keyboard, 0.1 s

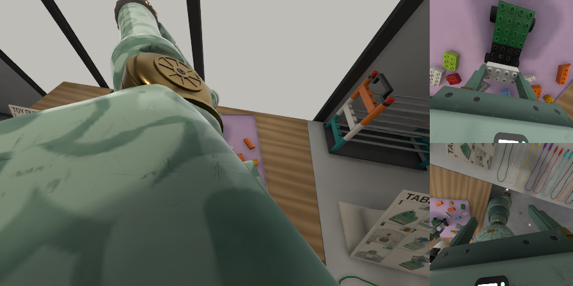R 373 163 -95, 0 100 0, 29 0 -96, 110. L -28 596 461, 0 100 0, 100 0 1, 62. Base. Head 73 55. Camera 684, 0 82 57, 100 0 0

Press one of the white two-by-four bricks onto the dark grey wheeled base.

L> x11
